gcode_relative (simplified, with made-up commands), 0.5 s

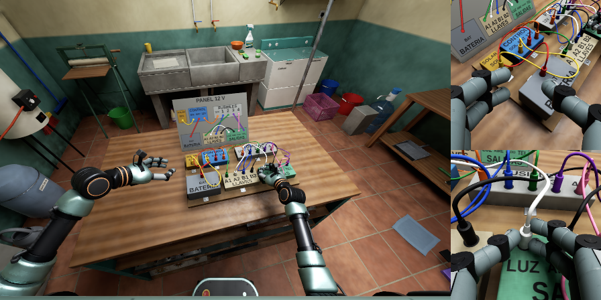R 611 -196 81, 87 20 -45, 28 -95 12, 7, tips 0 -14 145, 12 11 146, -12 9 145. L 498 219 241, 63 -53 -58, -64 -77 0, 32, tips 0 25 145, 12 -24 146, -12 -24 147. Base. Head 0 48. Camera 131 1 746, 67 0 -74, 0 -100 0

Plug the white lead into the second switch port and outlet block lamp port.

T1 G91 G1 X-31.2 Y-7.6 Z30.4 A0.0 B0.0 C0.0 S24.9
T1 M100 (thumb) 0.0 -5.8 1.2
T1 M100 (index) 0.0 5.5 0.7
T1 M100 (middle) 0.0 5.4 1.2
T2 G91 G1 X0.0 Y0.0 Z0.0 A0.0 B0.0 C0.0 S31.5
